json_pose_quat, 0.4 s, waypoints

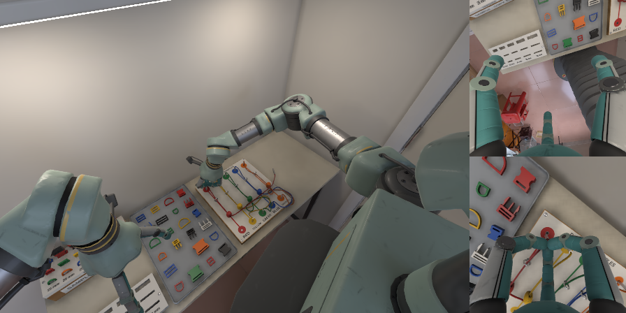R 577 -187 815, 26 11 -96, -11 -98 -14, 0, tips 0 -9 133, 8 4 132, -5 3 134. L 405 172 1070, 0 0 -100, 0 -100 0, 142, tips 0 82 147, 71 -41 147, -71 -41 147. Base. Camera 159 149 1537, 43 -54 -73, -78 -62 -1
{"right": {"position": [0.577, -0.187, 0.815], "rotation": [0.062, -0.988, 0.062, -0.126], "gripper": 0.000, "thumb": [0.000, -0.009, 0.133], "index": [0.008, 0.004, 0.132], "middle": [-0.005, 0.003, 0.134]}, "left": {"position": [0.405, 0.172, 1.070], "rotation": [0.000, -1.000, 0.000, 0.001], "gripper": 0.142, "thumb": [0.000, 0.082, 0.147], "index": [0.071, -0.041, 0.147], "middle": [-0.071, -0.041, 0.147]}, "base": [0.000, 0.000, 0.000]}

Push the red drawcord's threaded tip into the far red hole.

{"right": {"position": [0.578, -0.187, 0.815], "rotation": [0.058, -0.989, 0.062, -0.121], "thumb": [0.000, -0.004, 0.130], "index": [0.004, 0.002, 0.129], "middle": [0.001, -0.001, 0.130]}}
